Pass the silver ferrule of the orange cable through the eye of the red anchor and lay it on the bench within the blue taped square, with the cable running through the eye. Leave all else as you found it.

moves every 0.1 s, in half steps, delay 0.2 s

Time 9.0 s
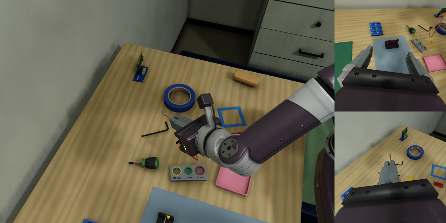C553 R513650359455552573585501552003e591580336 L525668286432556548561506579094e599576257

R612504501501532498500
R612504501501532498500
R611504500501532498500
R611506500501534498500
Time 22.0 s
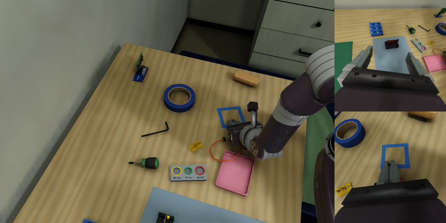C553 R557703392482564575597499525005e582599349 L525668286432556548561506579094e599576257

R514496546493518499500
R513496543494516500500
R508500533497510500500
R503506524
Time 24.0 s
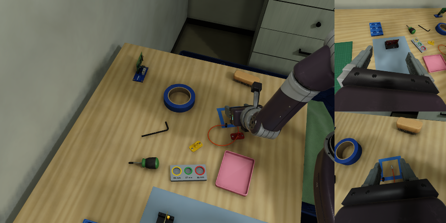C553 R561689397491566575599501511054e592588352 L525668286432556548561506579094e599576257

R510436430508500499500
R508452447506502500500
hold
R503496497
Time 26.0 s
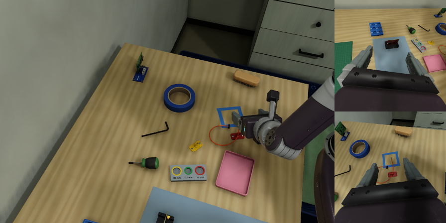C553 R562676382492562578599500511071e601581344 L525668286432556548561506579094e599576257

hold
hold
hold
hold
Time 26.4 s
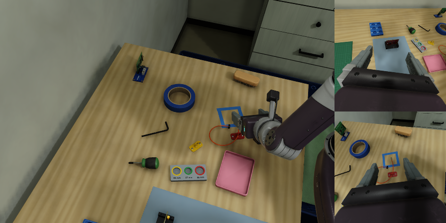C553 R562676382492562578599500511071e601581344 L525668286432556548561506579094e599576257

hold
hold
hold
hold
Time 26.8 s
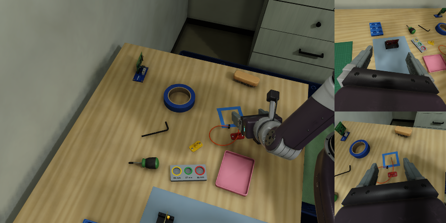C553 R562676382492562578599500511071e601581344 L525668286432556548561506579094e599576257

hold
hold
hold
hold
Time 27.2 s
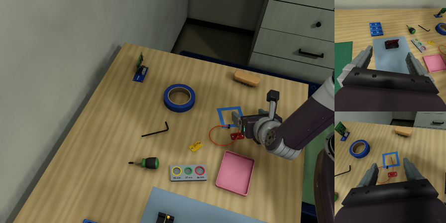C553 R562676382492562578599500511071e601581344 L525668286432556548561506579094e599576257

done
